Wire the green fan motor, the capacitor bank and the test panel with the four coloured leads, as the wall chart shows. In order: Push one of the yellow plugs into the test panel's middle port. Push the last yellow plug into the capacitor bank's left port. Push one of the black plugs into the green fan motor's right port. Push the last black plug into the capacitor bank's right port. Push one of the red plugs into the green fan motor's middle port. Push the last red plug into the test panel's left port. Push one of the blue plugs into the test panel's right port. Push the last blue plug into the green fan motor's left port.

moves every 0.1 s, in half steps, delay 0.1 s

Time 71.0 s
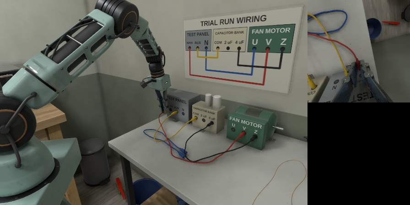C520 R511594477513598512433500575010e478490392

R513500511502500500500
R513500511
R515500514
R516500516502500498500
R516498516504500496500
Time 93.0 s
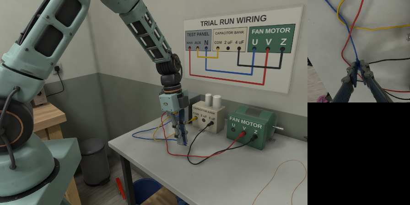C520 R523596410513598488569499573010e469468372

R550466507500434500500
R550476503500436500500
R552488501502436500500
R557496498502434500500
R559500496500434500500
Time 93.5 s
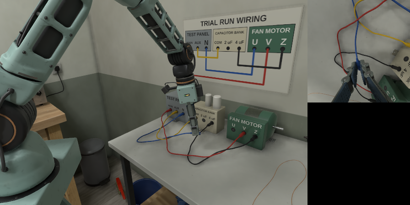C520 R536589411517599498514500599010e474468363

R563502496500434500500
R567504497502434500500e551538455
R575506498502434498500e557548456
R582512504502438498500e560562468
R581518514500446498500e558570486
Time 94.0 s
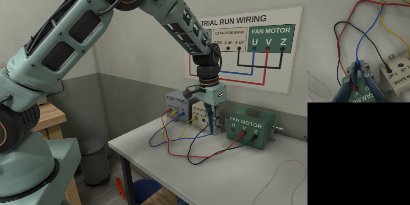C520 R555590410515599508455500589010e487477352

R562520518500462498500
R539518516500478498500
R515510510
hold
hold
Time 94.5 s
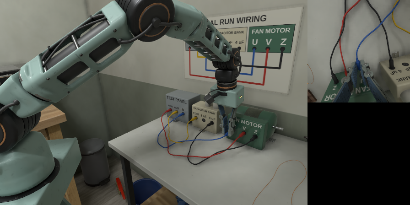C520 R567594413513599511434500575010e498491351

hold
hold
R506500505
R511498509
R513500511500498500500
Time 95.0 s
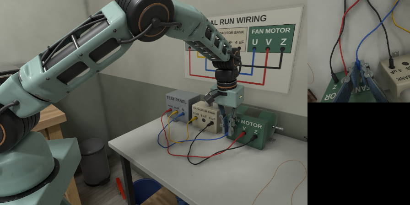C520 R567594414513599511434500575010e498491352

R513500511
R513500513
R515500514
R514498516502500496500
R516498516505500494500
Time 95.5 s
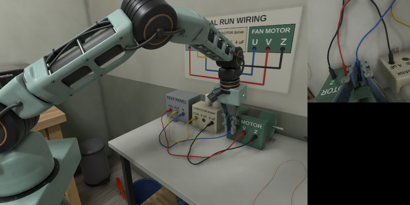C520 R570594416512599511433500575010e499495355

R520496518505500494500
R520494520507500493500
R522494520
R520494520
hold
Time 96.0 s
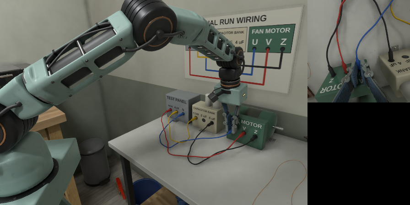C520 R572594417514598512434500575010e500496356

hold
R507498509502500496500
R498502500500500500500
R496502498
hold
R496502500
